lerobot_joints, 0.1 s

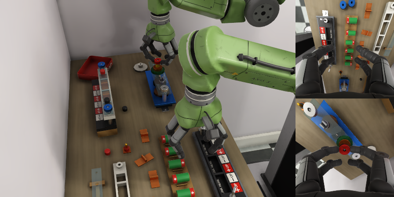R joints 10 -16 34 91 126 140 158, 413 -256 105, 0 0 -100, 74 -67 0, 21, tips 18 -19 130, 18 18 130, -18 15 130, -18 -15 130. L joints -5 -28 61 76 125 142 -50, 421 166 150, -1 0 -100, 100 1 -1, 56, tips 18 36 147, 18 -36 147, -18 -36 147, -18 36 147. Torso joints 817. Base. Camera 587 585 683, -11 -74 -66, -98 17 -3
{"right_j1.pos": 10.0, "right_j2.pos": -16.4, "right_j3.pos": 33.8, "right_j4.pos": 91.4, "right_j5.pos": 126.0, "right_j6.pos": 140.2, "right_j7.pos": 158.0, "right_grip.pos": 17, "right_thumb_x.pos": 18.5, "right_thumb_y.pos": -18.9, "right_thumb_z.pos": 130.3, "right_index_x.pos": 18.4, "right_index_y.pos": 18.2, "right_index_z.pos": 130.3, "right_middle_x.pos": -18.4, "right_middle_y.pos": 14.6, "right_middle_z.pos": 129.9, "right_ring_x.pos": -18.4, "right_ring_y.pos": -14.7, "right_ring_z.pos": 130.1, "left_j1.pos": -5.2, "left_j2.pos": -28.2, "left_j3.pos": 61.3, "left_j4.pos": 76.4, "left_j5.pos": 124.9, "left_j6.pos": 141.7, "left_j7.pos": -49.6, "left_grip.pos": 44, "left_thumb_x.pos": 18.4, "left_thumb_y.pos": 35.7, "left_thumb_z.pos": 146.7, "left_index_x.pos": 18.4, "left_index_y.pos": -35.9, "left_index_z.pos": 146.9, "left_middle_x.pos": -18.4, "left_middle_y.pos": -35.9, "left_middle_z.pos": 146.9, "left_ring_x.pos": -18.4, "left_ring_y.pos": 35.9, "left_ring_z.pos": 146.8, "t1.pos": 817.5, "forward.pos": 0.0, "left.pos": 0.0, "turn_left.pos": 0.0}

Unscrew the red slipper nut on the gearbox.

{"right_j1.pos": 10.3, "right_j2.pos": -16.8, "right_j3.pos": 37.5, "right_j4.pos": 87.2, "right_j5.pos": 127.1, "right_j6.pos": 138.5, "right_j7.pos": 131.1, "right_grip.pos": 3, "right_thumb_x.pos": 18.5, "right_thumb_y.pos": -12.3, "right_thumb_z.pos": 126.5, "right_index_x.pos": 18.4, "right_index_y.pos": 6.7, "right_index_z.pos": 124.5, "right_middle_x.pos": -18.4, "right_middle_y.pos": 6.9, "right_middle_z.pos": 124.7, "right_ring_x.pos": -18.4, "right_ring_y.pos": -6.0, "right_ring_z.pos": 124.5, "left_j1.pos": -5.2, "left_j2.pos": -28.3, "left_j3.pos": 61.3, "left_j4.pos": 76.5, "left_j5.pos": 124.9, "left_j6.pos": 141.7, "left_j7.pos": -49.6, "left_grip.pos": 45, "left_thumb_x.pos": 18.4, "left_thumb_y.pos": 36.4, "left_thumb_z.pos": 146.9, "left_index_x.pos": 18.4, "left_index_y.pos": -36.4, "left_index_z.pos": 146.9, "left_middle_x.pos": -18.4, "left_middle_y.pos": -36.4, "left_middle_z.pos": 146.9, "left_ring_x.pos": -18.4, "left_ring_y.pos": 36.5, "left_ring_z.pos": 146.9, "t1.pos": 817.5, "forward.pos": 0.0, "left.pos": -0.1, "turn_left.pos": 0.0}
